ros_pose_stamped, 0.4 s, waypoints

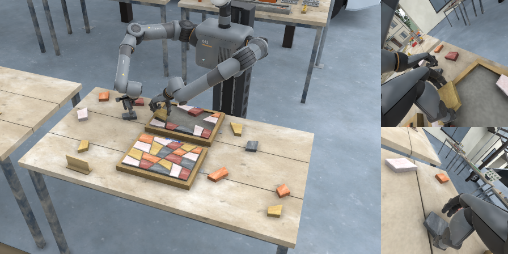R 533 -308 14, 1 1 -100, -59 -81 -1, 59, tips 17 8 124, 27 83 125, 6 84 125, -13 40 67. L 482 -130 45, 0 1 -100, -7 100 1, 62, tips 17 -8 124, 27 -86 125, 6 -87 124, -13 -42 57. Base. Camera 1748 786 1190, -67 -39 -63, -50 86 0
right_pose: {position: {x: 0.5330, y: -0.3079, z: 0.0144}, orientation: {x: -0.951, y: 0.308, z: -0.002, w: 0.004}}
right_gripper: {position: 0.0589}
right_thumb: {thumb_x: 0.0167, thumb_y: 0.0084, thumb_z: 0.1238}
right_index: {index_x: 0.0269, index_y: 0.0834, index_z: 0.1248}
right_middle: {middle_x: 0.0056, middle_y: 0.0842, middle_z: 0.1248}
right_ring: {ring_x: -0.0131, ring_y: 0.0403, ring_z: 0.0666}
left_pose: {position: {x: 0.4815, y: -0.1300, z: 0.0454}, orientation: {x: 0.035, y: -0.999, z: -0.004, w: 0.002}}
left_gripper: {position: 0.0619}
left_thumb: {thumb_x: 0.0167, thumb_y: -0.0080, thumb_z: 0.1237}
left_index: {index_x: 0.0271, index_y: -0.0861, index_z: 0.1248}
left_middle: {middle_x: 0.0056, middle_y: -0.0865, middle_z: 0.1245}
left_ring: {ring_x: -0.0135, ring_y: -0.0418, ring_z: 0.0565}
base: {forward: 0.0000, left: 0.0000, turn_left: 0.000}

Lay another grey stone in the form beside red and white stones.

right_pose: {position: {x: 0.5334, y: -0.3075, z: -0.0017}, orientation: {x: -0.951, y: 0.310, z: -0.002, w: 0.005}}
right_gripper: {position: 0.0455}
right_thumb: {thumb_x: 0.0168, thumb_y: 0.0146, thumb_z: 0.1238}
right_index: {index_x: 0.0266, index_y: 0.0755, index_z: 0.1248}
right_middle: {middle_x: 0.0056, middle_y: 0.0762, middle_z: 0.1248}
right_ring: {ring_x: -0.0133, ring_y: 0.0407, ring_z: 0.0663}
left_pose: {position: {x: 0.4809, y: -0.1284, z: 0.0340}, orientation: {x: 0.040, y: -0.999, z: -0.004, w: 0.002}}
left_gripper: {position: 0.0470}
left_thumb: {thumb_x: 0.0178, thumb_y: -0.0239, thumb_z: 0.1227}
left_index: {index_x: 0.0262, index_y: -0.0782, index_z: 0.1248}
left_middle: {middle_x: 0.0056, middle_y: -0.0786, middle_z: 0.1235}
left_ring: {ring_x: -0.0133, ring_y: -0.0418, ring_z: 0.0564}
